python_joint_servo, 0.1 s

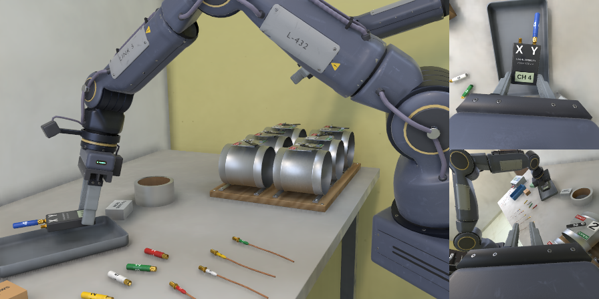R joints -7 50 27 76 32 64 113, 450 156 287, -37 85 -38, 86 15 -49, 22. L joints 47 39 8 72 -40 51 -112, 433 629 58, 0 25 -97, 100 -2 -1, 53. Torso joints 499. Camera -397 713 342, 90 -39 -21, -41 -91 -3
right.servo_j([-0.127, 0.876, 0.473, 1.321, 0.564, 1.124, 1.977])
right.gripper.move(0.022)
left.servo_j([0.818, 0.682, 0.134, 1.262, -0.701, 0.890, -1.954])
left.gripper.move(0.053)
torso.move(0.499)

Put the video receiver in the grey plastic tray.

right.servo_j([-0.127, 0.877, 0.473, 1.321, 0.564, 1.123, 1.975])
left.servo_j([0.816, 0.715, 0.115, 1.278, -0.718, 0.836, -1.926])
left.gripper.move(0.043)
torso.move(0.501)
